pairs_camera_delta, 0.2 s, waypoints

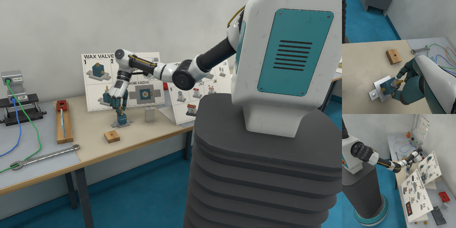R -232 -17 1042, -5 88 47, -33 43 -84, 16, tips 15 25 124, 15 68 125, 6 44 74, -10 40 66, -22 39 59. Base. Camera 1382, 5 -88 -47

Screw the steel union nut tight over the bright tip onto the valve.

position x=+1 y=-1 z=+1 rotation rx=+0.5 ry=-0.1 rz=-0.3 grip=-1 thumb thumb_x=+0 thumb_y=+0 thumb_z=+0 index index_x=+0 index_y=+0 index_z=+0 middle middle_x=+0 middle_y=+0 middle_z=+0 ring ring_x=+0 ring_y=+0 ring_z=-1 little little_x=+0 little_y=+0 little_z=+0 | base forward=+0 left=+0 turn_left=+0.0
